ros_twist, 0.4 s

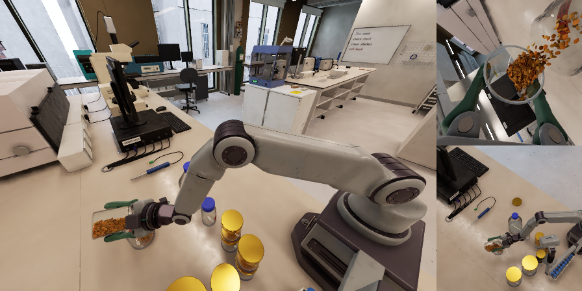R 425 512 1073, 62 74 -26, -67 31 -67, 69. Camera 70 406 1484, 65 -50 -57, -61 -79 0

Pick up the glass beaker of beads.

twist: {linear: {x: 0.003, y: -0.008, z: 0.004}, angular: {x: 0.16, y: 0.09, z: -0.06}}
gripper: {position: 0.055}
